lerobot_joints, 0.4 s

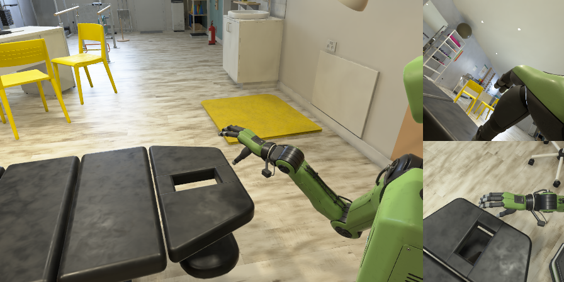R joints 15 26 128 -56 25, 593 -266 685, 79 -10 -60, 60 -8 80, 95, tips 21 -4 125, 21 106 124, 5 105 125, -13 102 122. Torso joints 265. Camera 157 501 1187, 49 -73 -47, -83 -55 -1
{"j1.pos": 15.5, "j2.pos": 26.3, "j3.pos": 128.5, "j4.pos": -55.5, "j5.pos": 25.3, "grip.pos": 99, "thumb_x.pos": 20.6, "thumb_y.pos": -4.3, "thumb_z.pos": 125.4, "index_x.pos": 21.2, "index_y.pos": 106.0, "index_z.pos": 123.7, "middle_x.pos": 4.7, "middle_y.pos": 105.3, "middle_z.pos": 125.3, "ring_x.pos": -12.6, "ring_y.pos": 101.8, "ring_z.pos": 122.3, "t1.pos": 264.7}

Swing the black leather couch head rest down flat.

{"j1.pos": 24.6, "j2.pos": 29.6, "j3.pos": 133.5, "j4.pos": -69.3, "j5.pos": 27.0, "grip.pos": 100, "thumb_x.pos": 16.3, "thumb_y.pos": -12.3, "thumb_z.pos": 123.3, "index_x.pos": 21.4, "index_y.pos": 106.6, "index_z.pos": 123.7, "middle_x.pos": 4.2, "middle_y.pos": 106.3, "middle_z.pos": 125.0, "ring_x.pos": -12.6, "ring_y.pos": 106.2, "ring_z.pos": 121.5, "t1.pos": 264.8}
